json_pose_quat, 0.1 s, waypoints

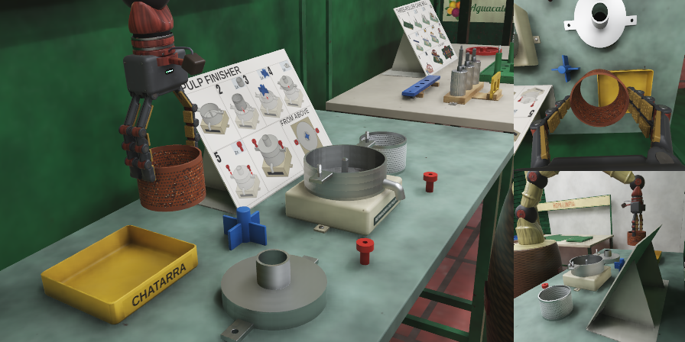R 714 46 193, -1 -1 -100, 29 96 -2, 109. Base. Camera 311 825 510, 29 -88 -37, -96 -29 -5
{"arm": {"position": [0.714, 0.046, 0.193], "rotation": [0.005, -0.148, -0.989, 0.007], "gripper": 0.109}, "base": [0.000, 0.000, 0.000]}

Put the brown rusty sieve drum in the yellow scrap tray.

{"arm": {"position": [0.755, 0.089, 0.164], "rotation": [-0.001, -0.142, -0.990, 0.004], "gripper": 0.099}, "base": [0.000, 0.001, 0.000]}
